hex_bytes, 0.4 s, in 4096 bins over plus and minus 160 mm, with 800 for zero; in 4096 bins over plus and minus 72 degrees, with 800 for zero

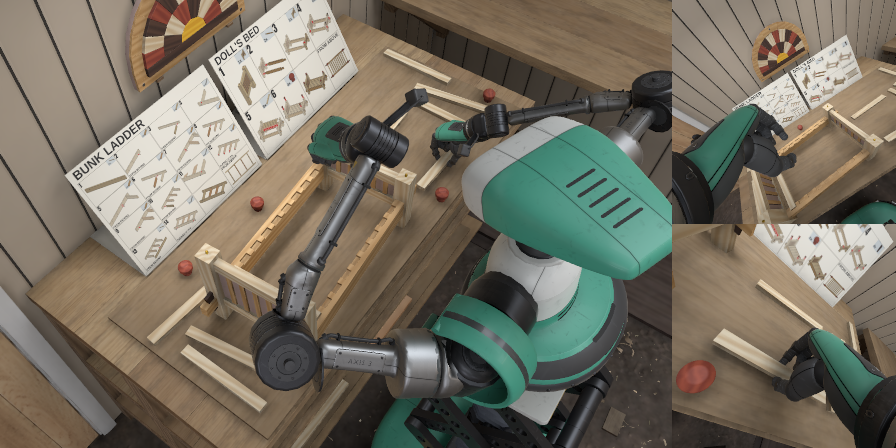R 271 1284 1108, 0 100 0, -78 0 63, 10, tips 15 28 124, 16 62 125, 7 43 69, -10 40 61, -21 40 55. L 13 857 743, 10 97 22, 72 8 -69, 13, tips 15 -27 125, 15 -67 125, 7 -44 74, -10 -40 66, -21 -39 60. Base. Camera 1320, 0 82 58, 100 0 0

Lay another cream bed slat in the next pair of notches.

81B80639E7E08136F5FFF8008008008008008008018017DD80180D7E17FA7FD7EE804800800800800800DC1800800800800800800800800800800800800800800800800800800
